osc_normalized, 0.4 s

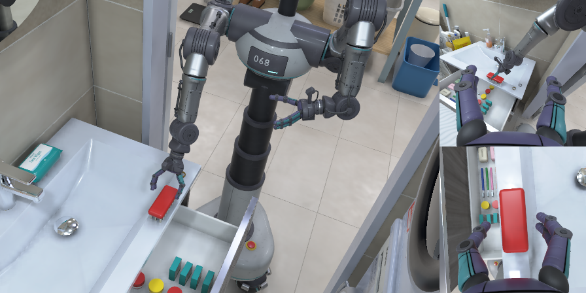R 469 -129 927, 53 -1 -85, -1 -100 0, 58, tips 0 -35 97, 8 35 97, -8 35 97. L 308 81 1177, 37 -90 -22, -92 -39 7, 83, tips 0 50 96, 8 -49 97, -8 -49 97. Camera 1209 181 1881, -70 -17 -69, -35 93 13

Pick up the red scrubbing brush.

[0.035, 0.002, -0.186, 0.000, 0.000, 0.000, -0.36, 0.000, -0.015, -0.003, 0.000, 0.002, -0.001, 0.000, 0.002, -0.001, 0.000, 0.000, 0.000, 0.000, 0.000, 0.000, -1.00, 0.000, 0.000, 0.000, 0.000, 0.000, 0.000, 0.000, 0.000, 0.000]
